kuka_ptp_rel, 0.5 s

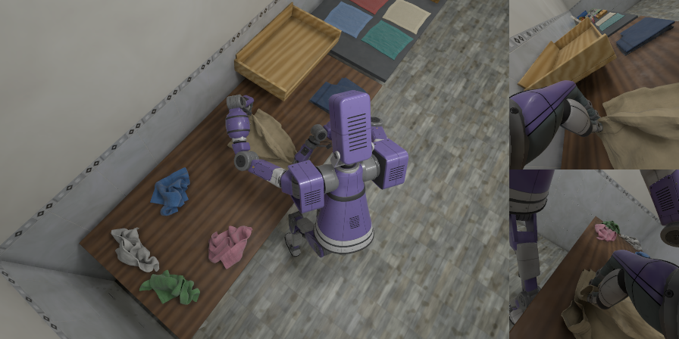R joints 85 29 -83 118 90 -58 -41, 273 75 69, -9 12 -99, -50 85 15, 0, tips 13 37 124, 22 50 126, 1 51 126, -12 47 122. L joints 84 37 -28 70 70 -83 -32, 630 265 172, -1 0 -100, -71 71 0, 0, tips 17 -38 125, 21 -51 126, 8 -50 127, -13 -47 122. Torso joints 422. Base. Camera -313 544 1583, 39 -14 -91, -29 -96 2

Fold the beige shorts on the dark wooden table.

R: PTP_REL {A1 -5.28, A2 3.04, A3 2.57, A4 -3.38, A5 7.41, A6 2.82, A7 -11.46}
L: PTP_REL {A1 0.91, A2 -7.33, A3 -4.36, A4 -8.11, A5 -5.57, A6 5.07, A7 -1.05}
